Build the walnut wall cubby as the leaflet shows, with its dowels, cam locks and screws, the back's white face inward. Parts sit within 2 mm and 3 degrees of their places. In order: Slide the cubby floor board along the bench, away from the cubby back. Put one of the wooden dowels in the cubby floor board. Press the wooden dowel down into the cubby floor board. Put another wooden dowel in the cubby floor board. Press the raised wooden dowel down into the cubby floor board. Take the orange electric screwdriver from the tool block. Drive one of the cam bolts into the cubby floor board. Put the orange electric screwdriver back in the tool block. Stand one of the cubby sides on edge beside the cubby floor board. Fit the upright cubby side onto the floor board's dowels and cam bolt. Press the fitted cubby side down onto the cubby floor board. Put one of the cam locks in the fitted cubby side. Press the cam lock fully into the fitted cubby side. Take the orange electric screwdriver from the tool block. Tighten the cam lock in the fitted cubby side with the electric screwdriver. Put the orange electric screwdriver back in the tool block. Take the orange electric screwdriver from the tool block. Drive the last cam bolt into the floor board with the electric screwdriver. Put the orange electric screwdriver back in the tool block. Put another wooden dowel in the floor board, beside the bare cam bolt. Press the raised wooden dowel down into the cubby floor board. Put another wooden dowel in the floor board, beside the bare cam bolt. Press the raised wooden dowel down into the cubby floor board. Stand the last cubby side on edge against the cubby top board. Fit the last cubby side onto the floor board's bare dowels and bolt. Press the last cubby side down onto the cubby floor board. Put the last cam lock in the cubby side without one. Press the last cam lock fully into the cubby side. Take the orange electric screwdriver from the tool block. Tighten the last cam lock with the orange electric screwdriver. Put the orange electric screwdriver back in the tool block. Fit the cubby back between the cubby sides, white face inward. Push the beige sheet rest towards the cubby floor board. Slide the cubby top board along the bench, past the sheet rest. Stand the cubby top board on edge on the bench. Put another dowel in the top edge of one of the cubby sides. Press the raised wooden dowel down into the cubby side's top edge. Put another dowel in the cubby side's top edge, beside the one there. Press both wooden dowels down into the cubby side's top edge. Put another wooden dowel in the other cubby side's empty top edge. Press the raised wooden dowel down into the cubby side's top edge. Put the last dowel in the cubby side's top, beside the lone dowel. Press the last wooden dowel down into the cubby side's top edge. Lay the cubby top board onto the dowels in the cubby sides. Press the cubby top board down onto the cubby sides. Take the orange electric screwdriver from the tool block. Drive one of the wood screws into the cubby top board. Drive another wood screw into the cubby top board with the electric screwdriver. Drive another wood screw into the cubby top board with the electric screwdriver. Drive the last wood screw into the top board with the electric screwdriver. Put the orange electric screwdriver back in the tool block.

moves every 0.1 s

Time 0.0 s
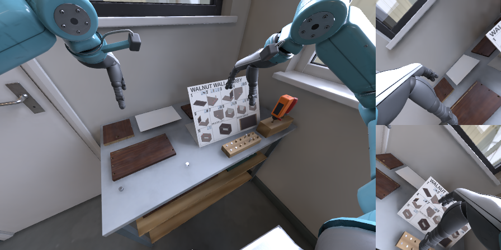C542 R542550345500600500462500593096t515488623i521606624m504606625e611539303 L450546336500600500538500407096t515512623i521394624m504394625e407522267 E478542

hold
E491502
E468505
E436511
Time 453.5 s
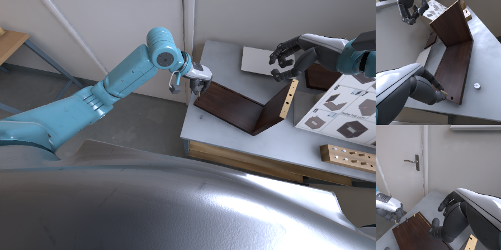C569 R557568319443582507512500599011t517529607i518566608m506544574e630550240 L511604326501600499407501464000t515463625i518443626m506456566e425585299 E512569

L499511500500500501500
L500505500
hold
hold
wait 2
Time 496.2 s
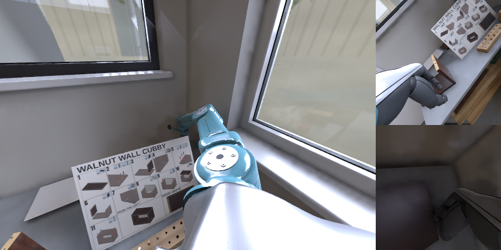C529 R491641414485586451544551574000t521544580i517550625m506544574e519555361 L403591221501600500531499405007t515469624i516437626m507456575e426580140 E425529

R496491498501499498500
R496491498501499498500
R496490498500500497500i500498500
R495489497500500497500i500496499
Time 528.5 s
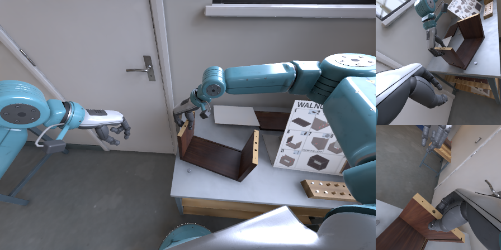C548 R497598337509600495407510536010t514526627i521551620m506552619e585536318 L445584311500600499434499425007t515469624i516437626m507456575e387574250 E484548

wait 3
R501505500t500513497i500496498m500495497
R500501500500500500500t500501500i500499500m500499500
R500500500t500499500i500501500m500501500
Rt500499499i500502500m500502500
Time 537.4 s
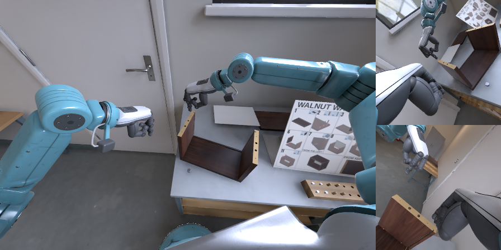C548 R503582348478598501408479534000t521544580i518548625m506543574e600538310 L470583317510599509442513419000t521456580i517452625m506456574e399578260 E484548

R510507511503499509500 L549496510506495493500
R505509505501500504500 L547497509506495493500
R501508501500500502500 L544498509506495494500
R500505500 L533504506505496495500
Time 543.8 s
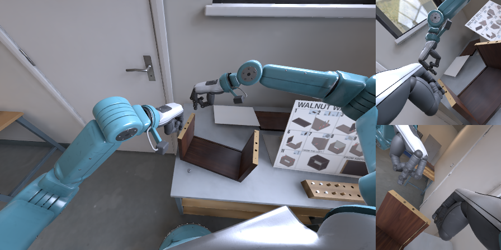C548 R510583351472596502410473533000t521544580i517548625m506543574e606541305 L493581322520596520452528417000t521456580i517453624m506456574e417584268 E484548

R532480509e515492487 L500478500e494478514
R530481509 L500485500e495482510
R523485507 L500492500e498490505
R516490505
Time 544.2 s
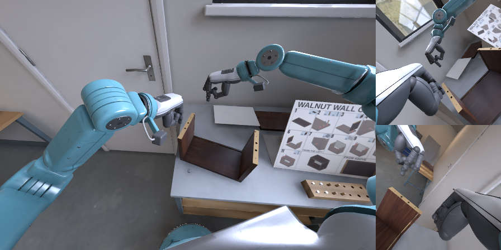C548 R522575355472596503410473533000t521544580i517548625m506543574e611539301 L493574322520596520452528417000t521456580i517453624m506456574e415576272 E484548

R508495502
hold
hold
L500500500
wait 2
L500499500
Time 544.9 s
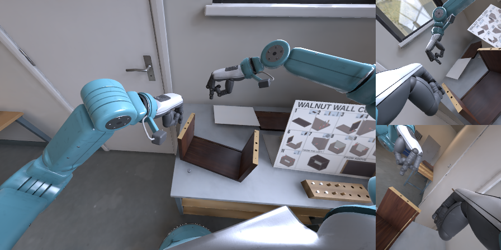C548 R524573355472596502410473533000t521544580i517548625m506543574e612539300 L493574322520596520452528417000t521456580i517453624m506456574e415576272 E484548

hold
hold
hold
B499500496
B496499485
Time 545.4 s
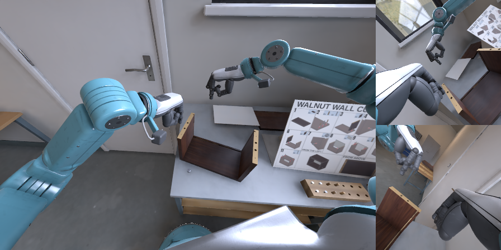C548 R524573355472596502410473533000t521544580i517548625m506543574e612539301 L493573322520596520452528417000t521456580i517453624m506456574e415576272 E484548

B491497469
B487495454
B483494442
B481493435
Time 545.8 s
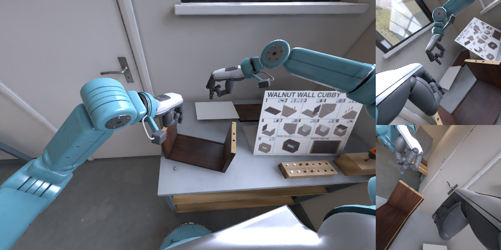C548 R524574355472596502410473533000t521544580i517548625m506543574e609539303 L493573322520596520452528417000t521456580i517453624m506456574e413576271 E484548

B479493431
B480493431
B481494436
B484494445
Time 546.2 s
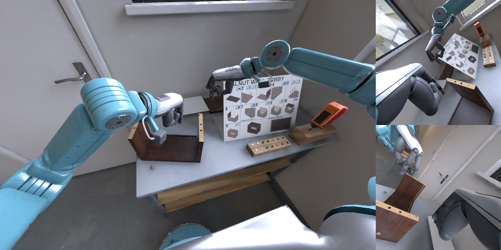C548 R524574355472596502410473533000t521544580i517548625m506543574e609539303 L493573322520596520452528417000t521456580i517453624m506456574e413576271 E484548

B487496457
B492497471
B497499487
hold
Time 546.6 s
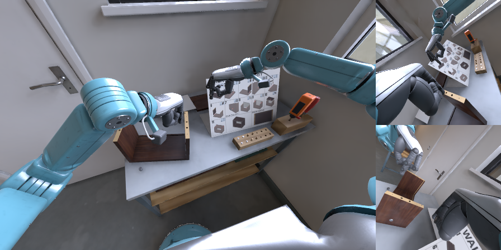C548 R524573355472596502410473533000t521544580i517548625m506543574e612539300 L493573322520596520452528417000t521456580i517453624m506456574e415576272 E484548

hold
hold
hold
hold
hold
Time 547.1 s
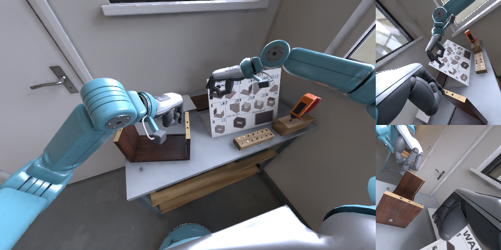C548 R524573355472596502410473533000t521544580i517548625m506543574e612539300 L493573322520596520452528417000t521456580i517453624m506456574e415576272 E484548

hold
Lt500500506i499492502
Lt499506526i498474505
Lt496528541i496455502
Lt495551535i499450498
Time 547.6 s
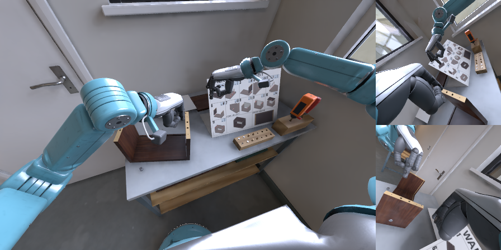C548 R524573355472596502410473533000t521544580i517548625m506543574e612539300 L493573322520596520452528417000t520458598i516438628m506456574e415576272 E484548

Lt496546517i500464495
Lt498531501
hold
hold
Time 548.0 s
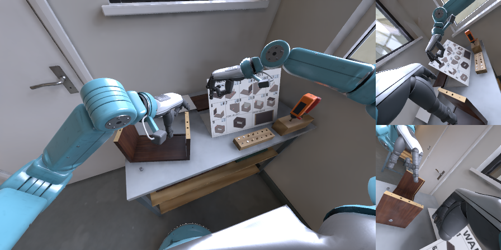C548 R524573355472596502410473533000t521544580i517548625m506543574e612539300 L493573322520596520452528417068t515509624i515395624m506456574e415576272 E484548

L498504503500497499500t500495501i500502501
L496508506499492498500t500488501i500508502
L494513509499487496500t500486500i500511502
L492517511499484495500t500488496i500512501
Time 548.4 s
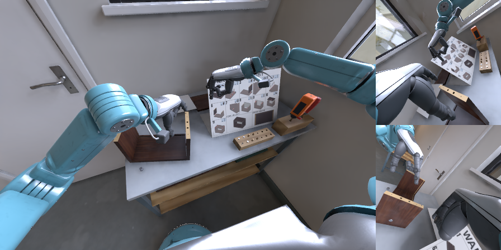C548 R524573355472596502410473533000t521544580i517548625m506543574e612539300 L491576324521595521462528412056t515500625i515402626m506456574e415579271 E484548

L490519512499482495500t500490490i500511494
L489520512499481495500t500488483i500510490
L489519510499481495500t500491486i500510484
L488519507498481495500t501489491i501510487
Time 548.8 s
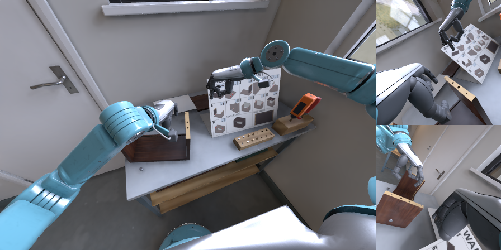C548 R524573355472596502410473533000t521544580i517548625m506543574e612539300 L488584328522594525485529405035t516487612i515416618m506456574e417586266 E484548

L486519503498481495500t501490497i501510492
L485520499499481495500t501495499i502510497
L484519496499481495500i501505500
L483518494499482495500i501505500
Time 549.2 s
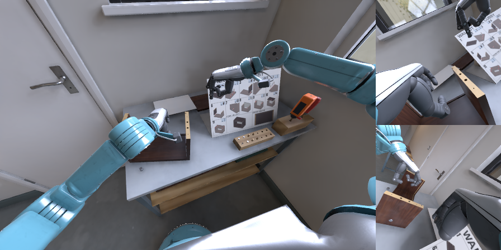C548 R524573355472596502410473533000t521544580i517548625m506543574e612539300 L481592329522593530517526405019t517477606i517430607m506456574e419592261 E484548

L483518493498482495500t500499500i500503500e501512486
L482519493498481495500t500498500e502512486
L483519493499481495500t500496500e504512486
L483519493499481495500t500498500i500502500
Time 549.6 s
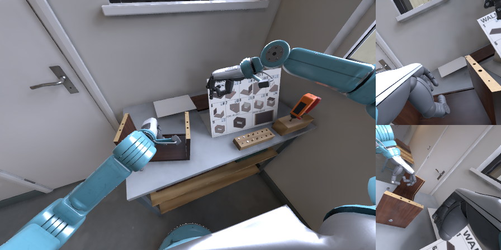C548 R524574355472596502410473533000t521544580i517548625m506543574e612539300 L473600326521592533544522413016t517475606i517433607m506456574e420598254 E484548

L483518493498481495500t501492498i502509497m500500497
L482518492498481495500t500499500i500501500m500501500
L482519490498481495500t500500501i499498501m500500501
L481520488498481495500t500502501
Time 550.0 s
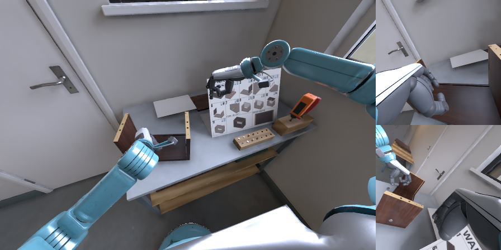C548 R524573355472596502410473533000t521544580i517548625m506543574e612539300 L466608323519591537568515428011t517472606i518436607m506457574e422603248 E484548

L479521484499481495500
L478521481499481495500i500499500e498509478
L477521477498481495500e496508477
L475522475498481495500
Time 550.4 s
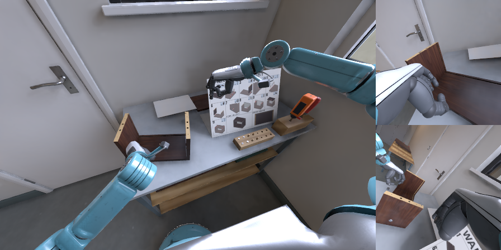C548 R524574355472596502410473533000t521544580i517548625m506543574e612539300 L456617315515591540586508449013t517473606i517433608m506456575e422607239 E484548

L476523474498482495500
L478522476498483496500e503510469
L483523482499488497500e508509471
L491524489499493498500
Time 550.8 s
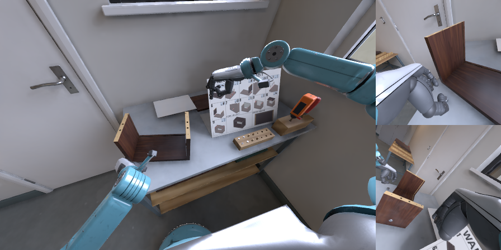C548 R524574355472596502410473533000t521544580i517548625m506543574e612539300 L447626305512590541596501471013t517473606i517433608m506456575e423611226 E484548

L496519495
L499512499500499500500
L500506500
hold
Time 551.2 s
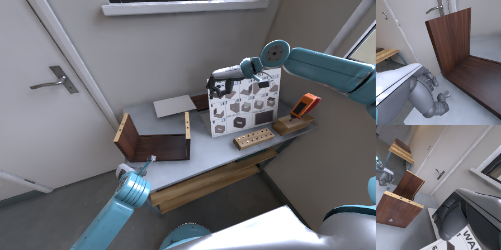C548 R524573355472596502410473533000t521544580i517548625m506543574e612539300 L446632304512591541596500473013t517473606i517433608m506456575e424612222 E484548

hold
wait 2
L503503505
L506506510
L506509509
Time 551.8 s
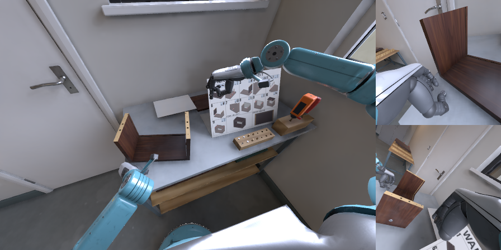C548 R524573355472596502410473533000t521544580i517548625m506543574e612539300 L448634307512591541596500473013t517473606i517433608m506456575e425612223 E484548

L503510506
L501510503
L501510501
hold
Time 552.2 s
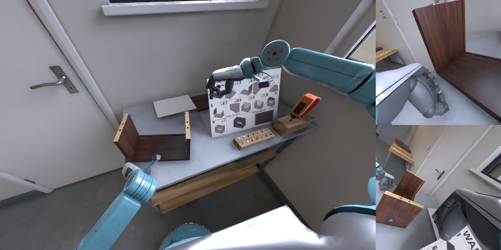C548 R524573355472596502410473533000t521544580i517548625m506543574e612539300 L448638308512591541596500473013t517473606i517433608m506456575e426612223 E484548

L500502499
hold
hold
Lt500497500i500503500
Lt500495500i500505500
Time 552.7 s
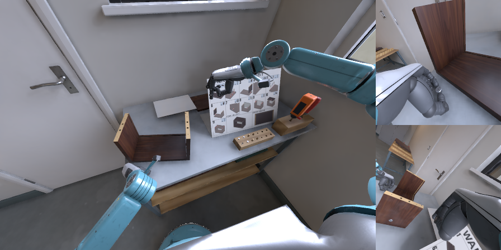C548 R524573355472596502410473533000t521544580i517548625m506543574e612539300 L448638308512591541596500473011t517471606i517435608m506456575e426612223 E484548

hold
Li500505500
Li500505500
Lt500499500i500505500
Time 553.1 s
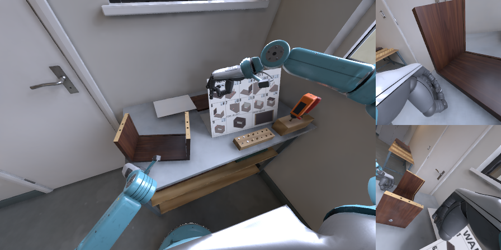C548 R524573355472596502410473533000t521544580i517548625m506543574e612539300 L448638308512591541596500473004t517468607i518441608m506456575e426612223 E484548

Lt501498500i501505500
Lt500500499i500501499
Lt501498498i501503498m500500498
Lt500495497i501505496m500500497
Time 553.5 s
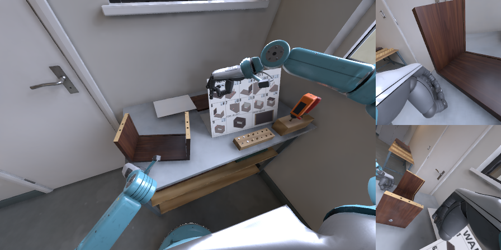C548 R524573355472596502410473533000t521544580i517548625m506543574e612539300 L448638308512591541596500473003t518467606i519442608m506456573e426612223 E484548

Lm500500497
Lt500494498i501507497m500500497
Lm500500497
Lm500500497
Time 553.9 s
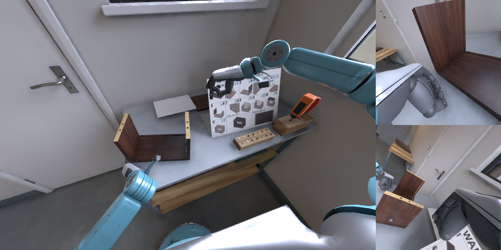C548 R524573355472596502410473533000t521544580i517548625m506543574e612539300 L448638308512591541596500473003t518467606i518442608m507456570e426612223 E484548

Lm500500497
hold
Lm500500497
hold
Lm500500497
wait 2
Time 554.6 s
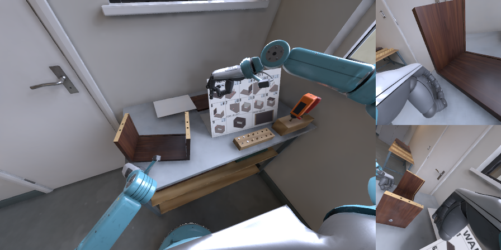C548 R524573355472596502410473533000t521544580i517548625m506543574e612539300 L448638308512591541596500473003t518467606i518442608m507456564e426612223 E484548

L500496500m500499498
L500491500
L499486498
L498484496
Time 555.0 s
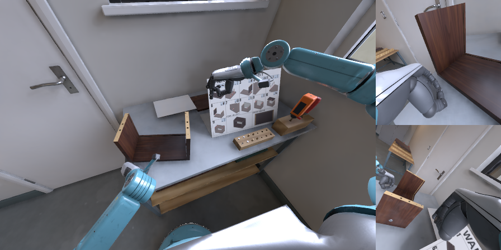C548 R524573355472596502410473533000t521544580i517548625m506543574e612539300 L448635307512591541596500473003t518467606i518442608m507455562e426612224 E484548

L497484494e496498503
L497486494e495498503
L498492497
L499497499
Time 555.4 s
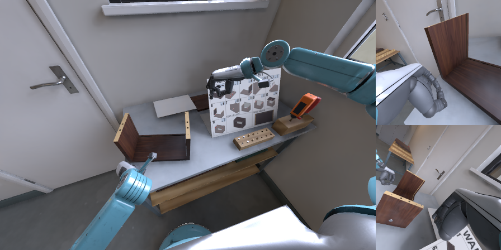C548 R524573355472596502410473533000t521544580i517548625m506543574e612539300 L447629305512591541596500473003t518467606i518442608m507455562e425612224 E484548

hold
hold
L501500500
L504500500 B501501502
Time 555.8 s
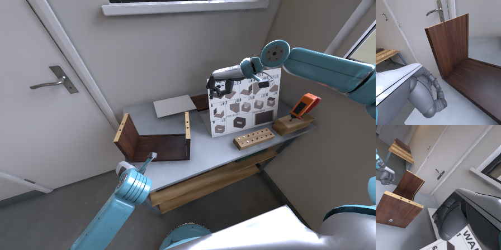C548 R524573355472596502410473533000t521544580i517548625m506543574e612539300 L447629305512591541596500473003t518467606i518442608m507455562e425612224 E484548

L508500501 B502504504
L512501501500501500500 B504507507
L515500501500502500500 B506509509
L518500501500503500500 B507510511
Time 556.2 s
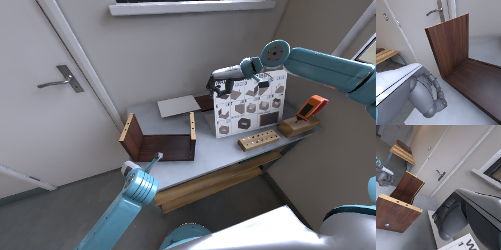C548 R524573355472596502410473533000t521544580i517548625m506543574e612539300 L452629305512591541596500472003t518467606i518442608m507455562e428612226 E484548

L521500501500503500500 B507512512
L522500500500502500500 B507512512
L522500500500502500500 B507512512
L521500500500502500500e510500506 B506511511
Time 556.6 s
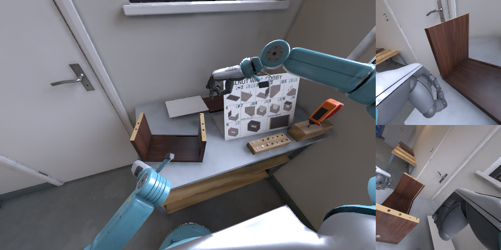C548 R524573355472596502410473533000t521544580i517548625m506543574e613539299 L462629306513591540595500468003t518467606i518442608m507455562e435613228 E484548

L518500500500502500500 B506509510
L513500500500502500500 B505507508
L509500500 B503505505
L505500500500501500500
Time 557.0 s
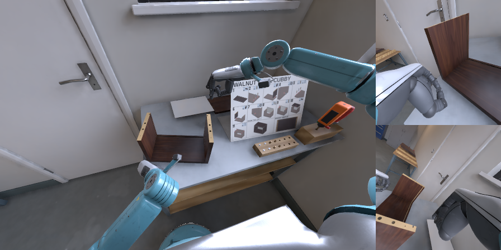C548 R524574355472596502410473533000t521544580i517548625m506543574e613539300 L467629306514591540594500466003t518467606i518442608m507455562e437613229 E484548

hold
hold
hold
hold
hold
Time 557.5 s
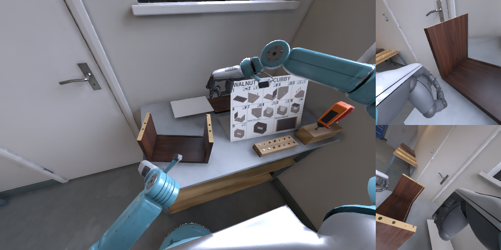C548 R524573355472596502410473533000t521544580i517548625m506543574e612539300 L467629306514591540594500466003t518467606i518442608m507455562e437613229 E484548

hold
hold
Le492497507
Le486495513
R498501499499501500500 L499500500499499499500e487495512
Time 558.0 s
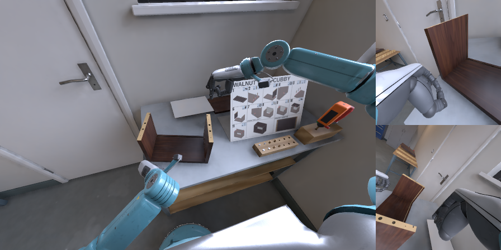C548 R524574355472596502410473533000t521544580i517548625m506543574e612539300 L467629306514591540594500466003t518467606i518442608m507455562e434612232 E484548

R493502495497503499500 L497500500498498496500e493498505
R486502491495507498500 L494499499496497493500
R479504486493510497500 L491500498494496489500
R474505483491513497500 L490500498494494487500
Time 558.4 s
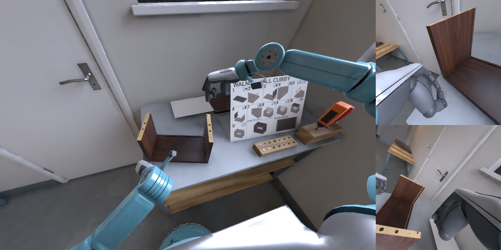C548 R519575351475597498412478543000t521544580i517548625m506543574e610537302 L465629305522591536595489470003t518467606i518442608m507455562e432611232 E484548

R472506481490514496500 L489499499493493486500
R471506480490515496500 L489499499493493486500
R471507480489515496500 L489499499493494486500
R471507480489515497500 L489500498493493486500
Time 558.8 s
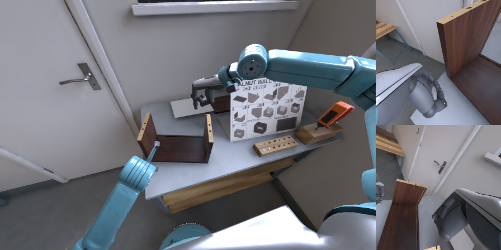C548 R508577344479597490421489560000t521544580i517548625m506543574e604534307 L462629305535588531593470480003t518467606i518442608m507455562e433612230 E484548

R471506480489515496500e474490516 L490500499493493486500e499500500
R471506480489515496500e471489517 L490500501493493486500t499495497i501508495e493498503
R471507481489515496500e469491516 L490501502493494486500e482495507
R471507481489515496500 L490501501493494485500e469492509
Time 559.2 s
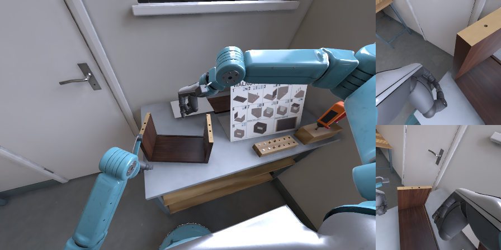C548 R495580334481596477438506578000t521544580i517548625m506543574e592530314 L458629304552581526585447494003t518467606i518442608m507455562e430611231 E484548

R471507480489515496500 L490501501493493485500e470492507
R471507480489515496500 L489500501492493486500e479493504
R472507480490515497500 L491500501493494486500e485494501
R472507480490515497500 L491500501493494485500e486495500
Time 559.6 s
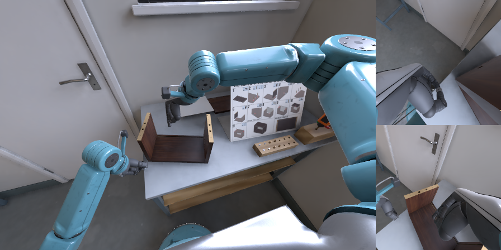C548 R484583326481593468454521587000t521544580i517548625m506543574e577528319 L455628304564573524574433507003t517467606i518442608m507455562e420608233 E484548

R471507480489514496500 L491501503493493485500e486495501
R471507481489514496500 L492501504493493486500e487495502
R472507480489515496500 L493501505493493486500e487494502
R472507480489515496500 L493501505493494486500e487494502
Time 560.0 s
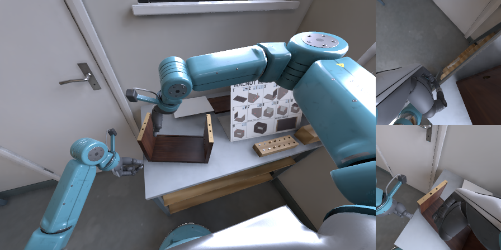C548 R471586316478587457478539590000t521544580i517548625m506543574e560528321 L452628306578558524554419523003t517467606i518442608m507455562e415606234 E484548

R472507480490515496500 L492501505493494485500e487493502
R472507480490514496500 L493501506493493485500e488493502
R472507480490514496500 L494501508493493486500e489493504
R472507480489514497500 L494501511493493486500e490493507
